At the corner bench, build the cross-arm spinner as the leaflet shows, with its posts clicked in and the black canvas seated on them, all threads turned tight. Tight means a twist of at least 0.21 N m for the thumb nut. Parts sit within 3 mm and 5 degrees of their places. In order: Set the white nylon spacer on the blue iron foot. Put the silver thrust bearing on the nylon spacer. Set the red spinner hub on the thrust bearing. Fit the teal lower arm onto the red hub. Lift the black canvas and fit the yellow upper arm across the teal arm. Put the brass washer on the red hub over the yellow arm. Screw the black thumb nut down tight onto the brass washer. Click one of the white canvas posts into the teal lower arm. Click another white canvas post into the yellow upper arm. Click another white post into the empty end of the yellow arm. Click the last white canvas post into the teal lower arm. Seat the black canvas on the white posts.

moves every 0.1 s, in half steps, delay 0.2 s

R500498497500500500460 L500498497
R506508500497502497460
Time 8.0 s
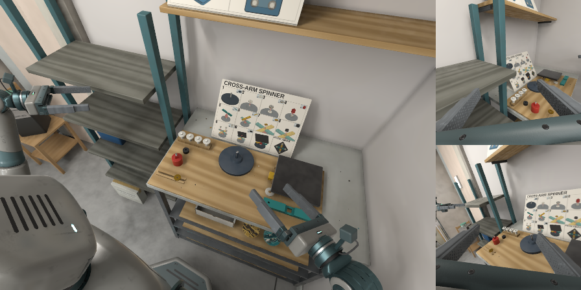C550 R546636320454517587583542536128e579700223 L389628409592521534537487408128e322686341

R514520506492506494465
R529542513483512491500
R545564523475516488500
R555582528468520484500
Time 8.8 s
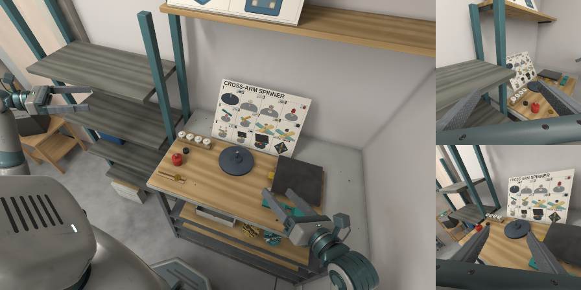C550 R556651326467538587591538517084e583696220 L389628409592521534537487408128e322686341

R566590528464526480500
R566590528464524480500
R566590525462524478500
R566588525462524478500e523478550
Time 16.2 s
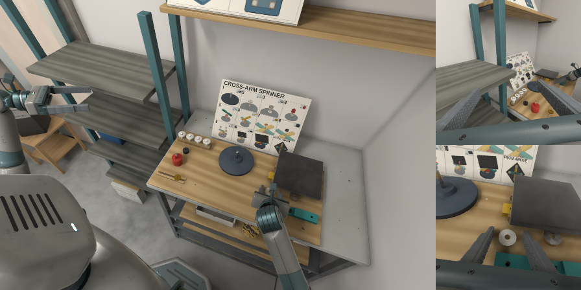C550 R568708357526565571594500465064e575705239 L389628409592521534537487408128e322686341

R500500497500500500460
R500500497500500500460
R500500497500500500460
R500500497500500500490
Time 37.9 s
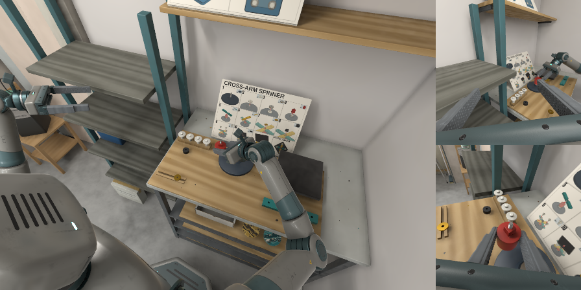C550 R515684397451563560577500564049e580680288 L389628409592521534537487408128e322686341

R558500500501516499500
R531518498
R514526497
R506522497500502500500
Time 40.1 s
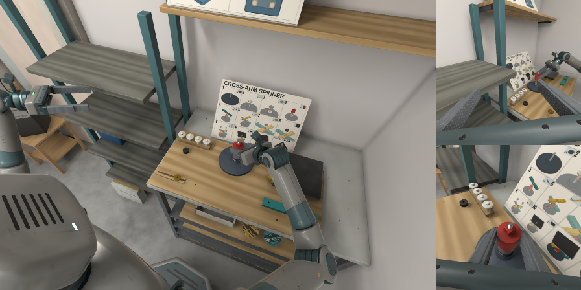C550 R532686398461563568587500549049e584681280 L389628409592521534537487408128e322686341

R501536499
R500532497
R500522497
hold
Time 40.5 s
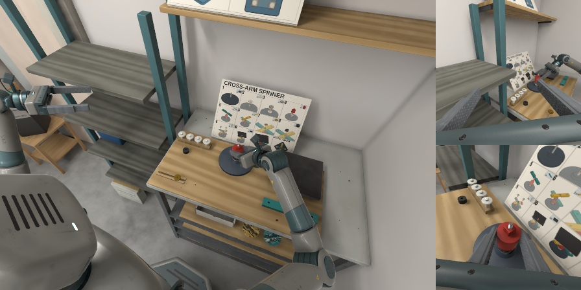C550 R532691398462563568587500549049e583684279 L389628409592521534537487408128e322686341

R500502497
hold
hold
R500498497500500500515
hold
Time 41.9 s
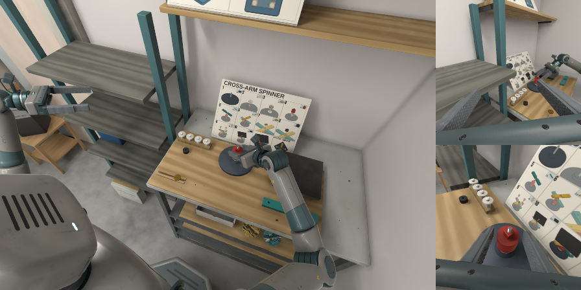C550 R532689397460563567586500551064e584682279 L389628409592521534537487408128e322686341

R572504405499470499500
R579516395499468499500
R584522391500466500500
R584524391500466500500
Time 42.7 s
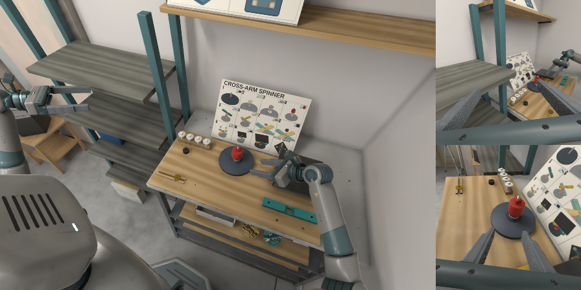C550 R553688371443564551566499575060e597675256 L389628409592521534537487408128e322686341

R585526390499466499500
R584526391499468499500
R581526394499468499500
R569522408499472499500
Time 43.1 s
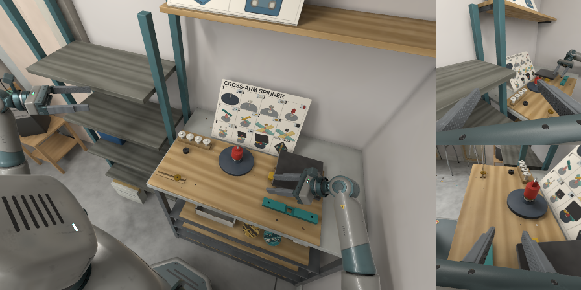C550 R566692353435565540552499586060e600671245 L389628409592521534537487408128e322686341

R553514429499478499500
R535510452499486499500
hold
hold
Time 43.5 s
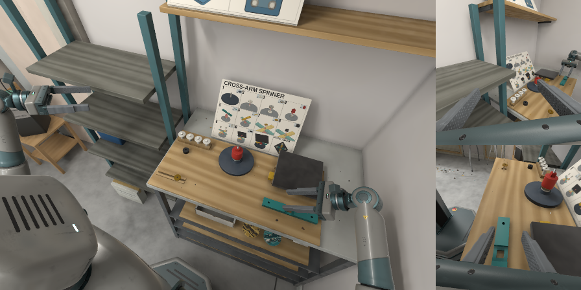C550 R578696338430565529537499593060e602669239 L389628409592521534537487408128e322686341

hold
R500498497
hold
R499500499
R492506500
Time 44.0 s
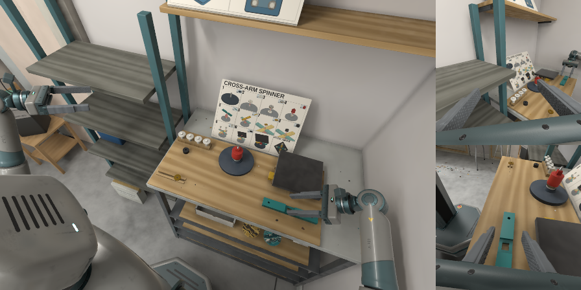C550 R580697335429565527535499594060e602668238 L389628409592521534537487408128e322686341

R482514504
R469524508
R462534512
R466540511
R474542508
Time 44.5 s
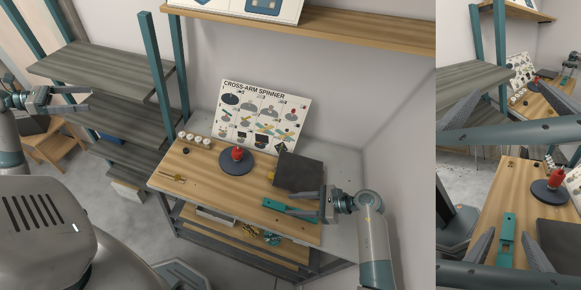C550 R578698336429565527535499594060e601669238 L389628409592521534537487408128e322686341

R486536503500500500500
R493532498
R499520499
hold
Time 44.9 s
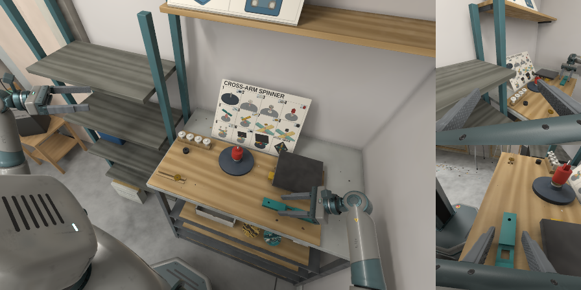C550 R574705338429565526534500594060e600672238 L389628409592521534537487408128e322686341

hold
R499500499
R499498499500500500460
R499498499500500500460
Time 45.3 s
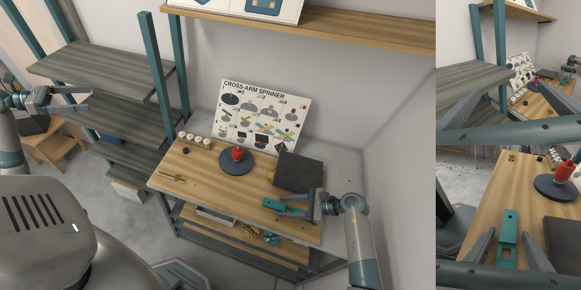C550 R574708338429565526534500594060e599673238 L389628409592521534537487408128e322686341

R500498497500500500460
R499498499500500500490
R500498497500500500490
R500498497500500500490
R500496497
R499482499
R497466503
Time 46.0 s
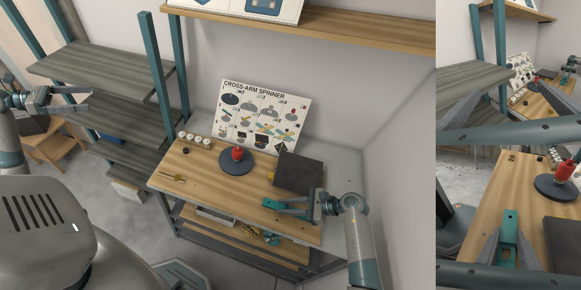C550 R573708338429566526534500594035e599674238 L389628409592521534537487408128e322686341

R486452517
R470446535
R448446559
R432446580
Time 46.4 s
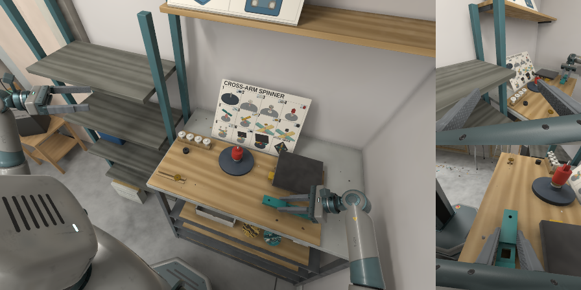C550 R573703339429566526535500594035e600672239 L389628409592521534537487408128e322686341

R422446595
R415446602
R413444603
R413444603
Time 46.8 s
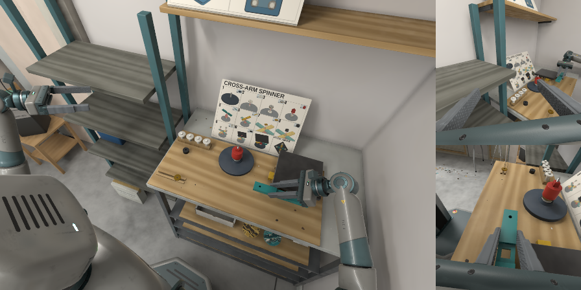C550 R562695352429566526534500594035e599672251 L389628409592521534537487408128e322686341

R414444603
R414446603e460488622
R414446603
R414446603
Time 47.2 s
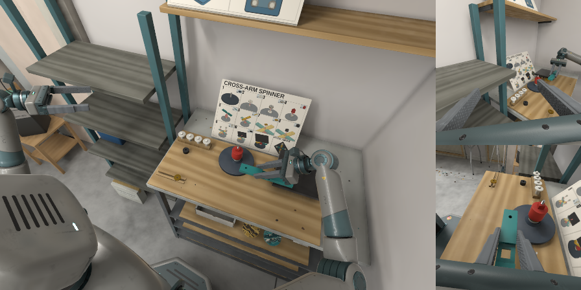C550 R546685371429566526534500594035e593671274 L389628409592521534537487408128e322686341

R414444603
R415446602
R422452592
R432464580
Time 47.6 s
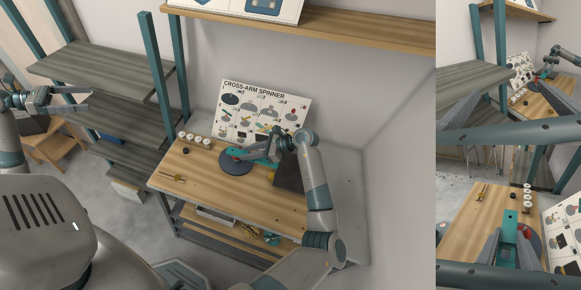C550 R534678386429566525534500594035e588668288 L389628409592521534537487408128e322686341

R452496557
R471530533
R487548515
R497546503
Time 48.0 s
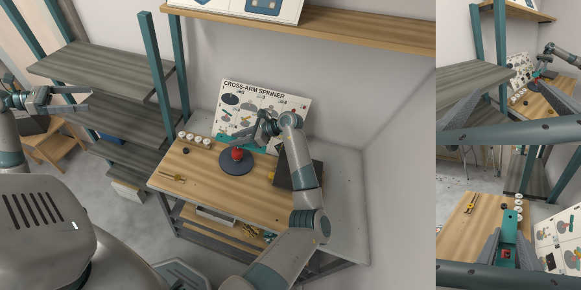C550 R524674398429566525534500594035e580663302 L389628409592521534537487408128e322686341

R499530499
hold
hold
hold
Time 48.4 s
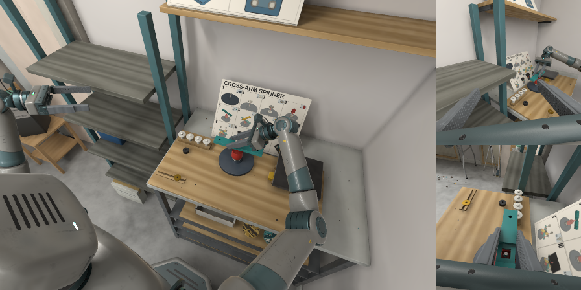C550 R523681400429565526534500594035e578666303 L389628409592521534537487408128e322686341

hold
R503500497
R503504497
R503508497
R501512496
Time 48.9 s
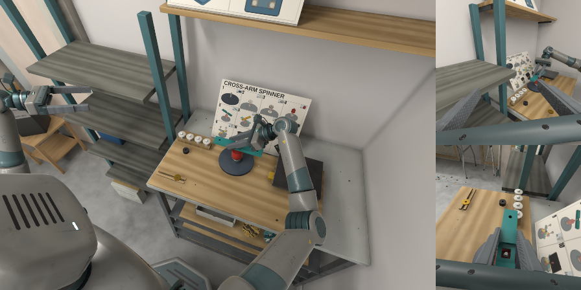C550 R523682400429566526534500594035e578667302 L389628409592521534537487408128e322686341

R501516496
R501518496
R500516497
R500514497
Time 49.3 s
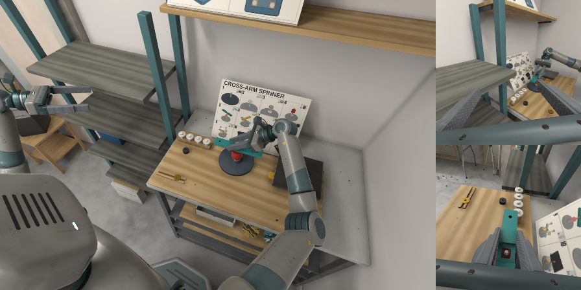C550 R523685400429566526534500594035e578668302 L389628409592521534537487408128e322686341

hold
R500504497
hold
hold
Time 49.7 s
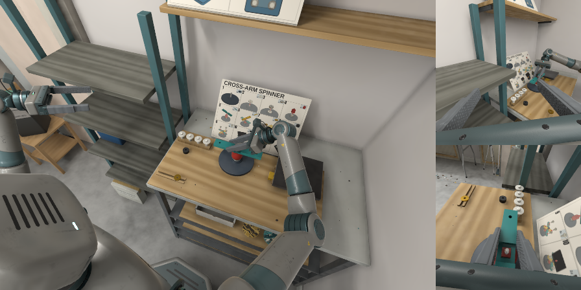C550 R523687400429566526534500594035e577669301 L389628409592521534537487408128e322686341

hold
R501500496500500500515
hold
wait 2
R500494497499502501500
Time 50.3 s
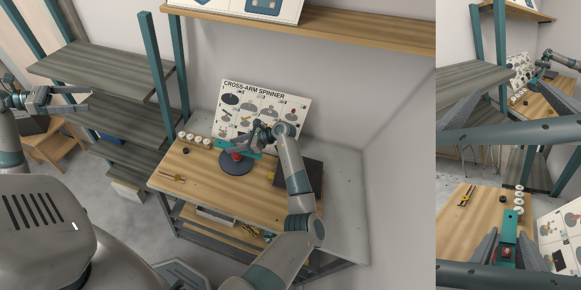C550 R523687400429566526534500594050e577669301 L389628409592521534537487408128e322686341

R499480499499506504500
R500460500498512510500
R500430500498520518500
R503410500497526525500
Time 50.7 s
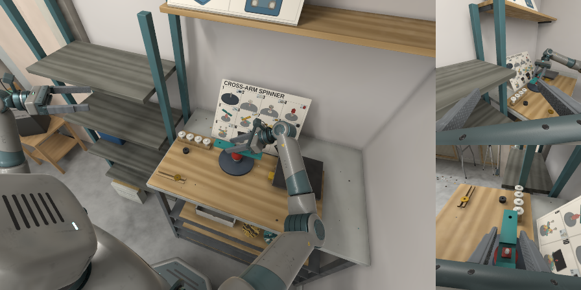C550 R523686400429565527536501593050e577669301 L389628409592521534537487408128e322686341

R509410494497532531500
R514422489497534534530e516524462
R523446481495536535500
R530462474495536535500
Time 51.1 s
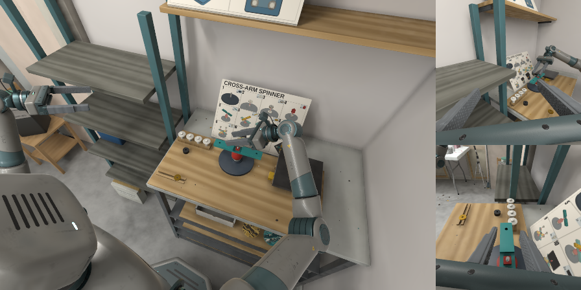C550 R523673400426556536549508587052e580669299 L389628409592521534537487408128e322686341

R536480468495536535500
R540492464497536534500
R544502460497534534500
R546506458497534534500
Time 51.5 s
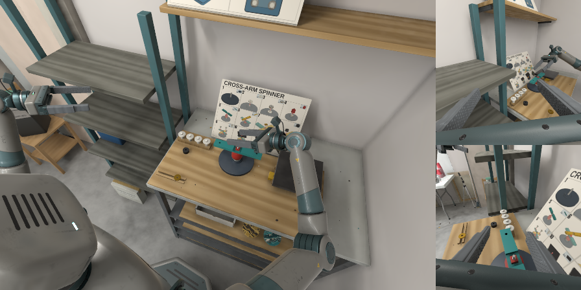C550 R528667396425543550563521575080e583675288 L389628409592521534537487408128e322686341

R549508458495536535500
R549510458495536535500
R550510457495536535500
R550510457497536534500
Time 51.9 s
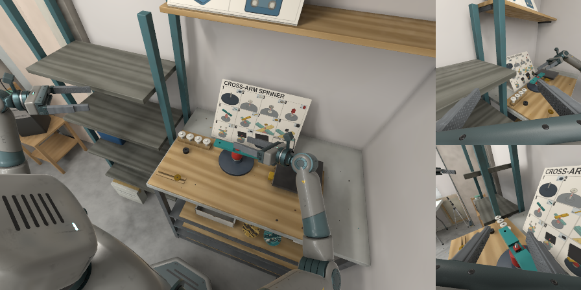C550 R535668390430531564571535561080e586684273 L389628409592521534537487408128e322686341

R552510458497536534500
R552510458497536534500
R552510458495536535500
R553512457495536535500
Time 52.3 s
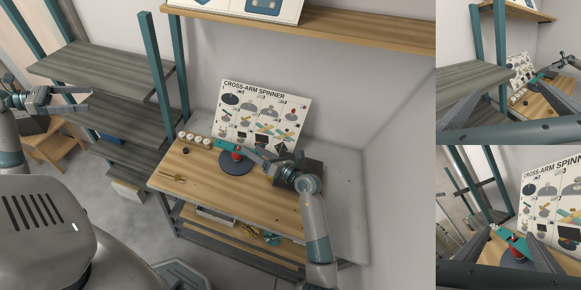C550 R543670384439521577574550545080e586691257 L389628409592521534537487408128e322686341

R553512457495536535500e482528412
R553512457497536534500e480528416
R553512457497536534500e477526419
R554512456497536534500
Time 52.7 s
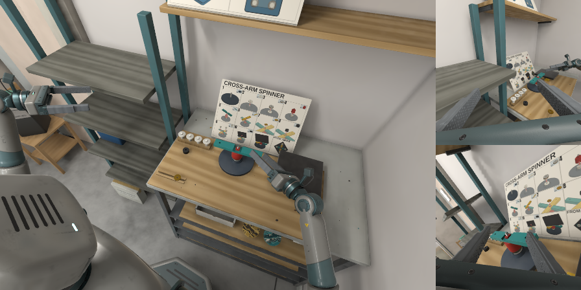C550 R552672378452513587570566529080e585695242 L389628409592521534537487408128e322686341

R554512456497538534500
R553512454497538534500
R553514454497536534500
R553514454497536534500
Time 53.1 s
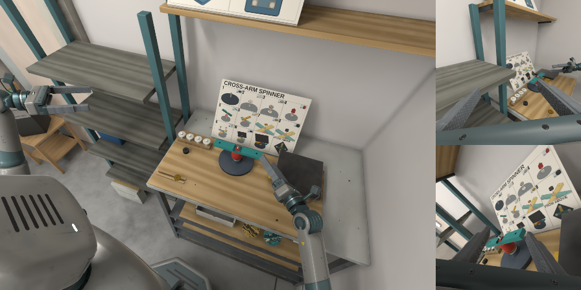C550 R560675371469508595561578513080e581699229 L389628409592521534537487408128e322686341

R556514454497536534500
R556516454494538534500
R557516453494538534500
R556518451494538534500e405562497
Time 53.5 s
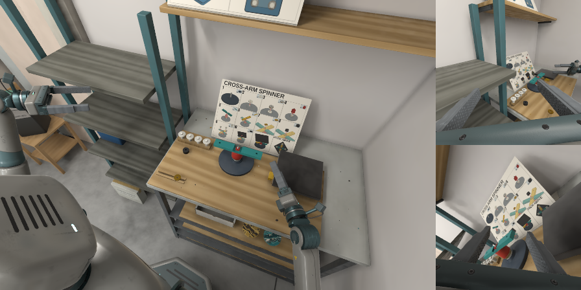C550 R569677364487506599546589501080e571707221 L389628409592521534537487408128e322686341

R556518451497538534500e407558504
R556520451497538534500e408552511
R556520451497538534500
R557520450494538534500
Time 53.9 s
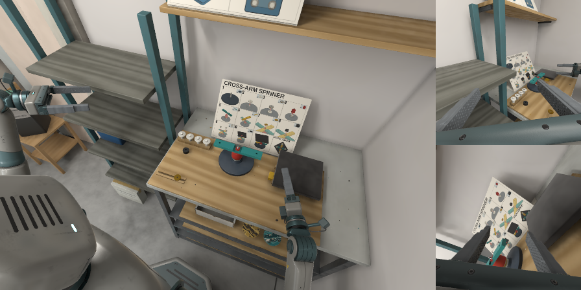C550 R578680357506508599528595490080e557717219 L389628409592521534537487408128e322686341

R553524451494538534500
R550530454495536532500
R536538465497530528500
R523540478497522520500e442522523
